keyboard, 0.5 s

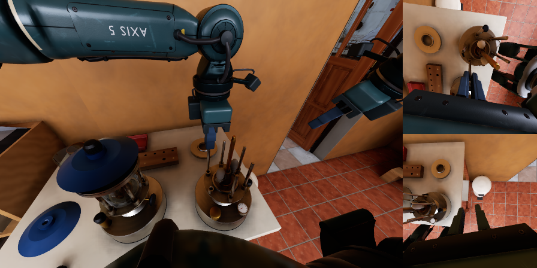R 301 197 284, -20 90 38, 88 0 48, 25. L 20 223 236, 0 100 0, 12 0 -99, 7. Base. Camera 488, 0 64 77, 100 0 0

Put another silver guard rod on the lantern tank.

L> d2 f15 x7
